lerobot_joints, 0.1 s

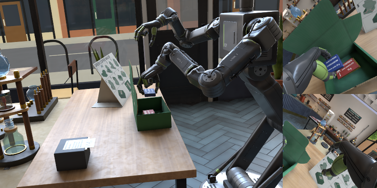R joints 50 61 -23 128 56 -74 35, 492 -244 1152, 42 12 -90, 87 23 43, 72, tips 15 3 125, 24 90 125, 7 90 125, -10 40 66, -21 39 60. L joints 54 17 -60 104 22 -95 60, 514 21 939, 3 0 -100, -100 4 -3, 47, tips 15 -16 124, 24 -78 125, 7 -78 125, -10 -43 56, -22 -42 51. Torso joints 442. Base. Camera 672 1318 1329, -9 -95 -29, -99 11 -7
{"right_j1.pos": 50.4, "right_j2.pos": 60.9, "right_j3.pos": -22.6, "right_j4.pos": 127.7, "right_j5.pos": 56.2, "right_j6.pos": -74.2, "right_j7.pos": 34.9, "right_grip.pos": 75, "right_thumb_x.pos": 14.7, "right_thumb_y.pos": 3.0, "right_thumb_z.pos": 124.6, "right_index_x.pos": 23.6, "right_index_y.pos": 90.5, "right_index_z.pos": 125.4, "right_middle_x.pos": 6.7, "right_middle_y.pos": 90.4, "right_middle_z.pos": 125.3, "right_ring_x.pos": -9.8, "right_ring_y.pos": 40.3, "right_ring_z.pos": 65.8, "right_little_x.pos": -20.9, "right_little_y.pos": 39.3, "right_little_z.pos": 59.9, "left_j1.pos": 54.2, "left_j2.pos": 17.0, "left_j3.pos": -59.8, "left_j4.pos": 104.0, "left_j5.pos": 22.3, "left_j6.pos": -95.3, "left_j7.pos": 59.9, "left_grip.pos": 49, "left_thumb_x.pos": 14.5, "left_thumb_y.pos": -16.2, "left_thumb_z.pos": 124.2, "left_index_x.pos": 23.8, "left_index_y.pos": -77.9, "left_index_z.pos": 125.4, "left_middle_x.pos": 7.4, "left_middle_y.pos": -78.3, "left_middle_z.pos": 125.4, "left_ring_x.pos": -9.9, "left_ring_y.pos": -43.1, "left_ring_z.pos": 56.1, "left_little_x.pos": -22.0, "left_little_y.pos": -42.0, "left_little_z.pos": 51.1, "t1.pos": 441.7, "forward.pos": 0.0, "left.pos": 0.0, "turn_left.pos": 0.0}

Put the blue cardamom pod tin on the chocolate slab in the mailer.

{"right_j1.pos": 50.5, "right_j2.pos": 60.8, "right_j3.pos": -22.7, "right_j4.pos": 127.8, "right_j5.pos": 56.1, "right_j6.pos": -74.3, "right_j7.pos": 35.0, "right_grip.pos": 76, "right_thumb_x.pos": 14.6, "right_thumb_y.pos": 3.1, "right_thumb_z.pos": 124.7, "right_index_x.pos": 23.5, "right_index_y.pos": 90.4, "right_index_z.pos": 125.3, "right_middle_x.pos": 6.6, "right_middle_y.pos": 90.6, "right_middle_z.pos": 125.2, "right_ring_x.pos": -10.1, "right_ring_y.pos": 40.9, "right_ring_z.pos": 65.3, "right_little_x.pos": -21.0, "right_little_y.pos": 38.7, "right_little_z.pos": 59.5, "left_j1.pos": 53.6, "left_j2.pos": 12.8, "left_j3.pos": -61.4, "left_j4.pos": 98.4, "left_j5.pos": 20.7, "left_j6.pos": -94.3, "left_j7.pos": 61.1, "left_grip.pos": 34, "left_thumb_x.pos": 16.2, "left_thumb_y.pos": -33.2, "left_thumb_z.pos": 121.2, "left_index_x.pos": 22.8, "left_index_y.pos": -68.3, "left_index_z.pos": 124.2, "left_middle_x.pos": 7.2, "left_middle_y.pos": -70.2, "left_middle_z.pos": 123.5, "left_ring_x.pos": -10.1, "left_ring_y.pos": -42.9, "left_ring_z.pos": 56.0, "left_little_x.pos": -21.4, "left_little_y.pos": -41.5, "left_little_z.pos": 51.4, "t1.pos": 441.8, "forward.pos": 0.0, "left.pos": 0.0, "turn_left.pos": 0.0}
